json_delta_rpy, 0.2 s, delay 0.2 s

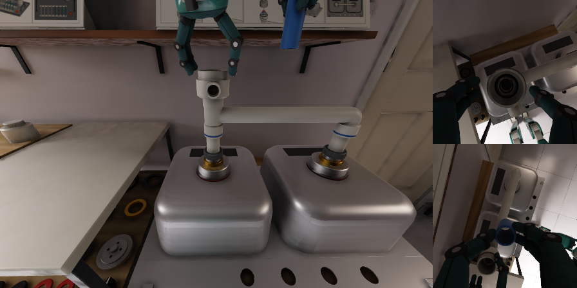R 551 -145 360, 7 -20 -98, -94 -35 0, 24, tips 0 -21 145, 12 19 146, -12 21 146. L 562 12 257, 37 -12 -92, -39 -92 -4, 83, tips 0 50 145, 12 -50 147, -12 -50 147. Base. Head 0 30. Camera 198 0 268, 87 0 -50, 0 -100 0

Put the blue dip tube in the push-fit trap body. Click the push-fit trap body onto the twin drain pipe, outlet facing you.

{"right": {"position": {"x": 0.3, "y": 13.0, "z": -1.2}, "grip": 0.08}, "left": {"position": {"x": -0.7, "y": 37.7, "z": 6.7}, "rotation": {"roll": 1.2, "pitch": 3.5, "yaw": 0.1}}}
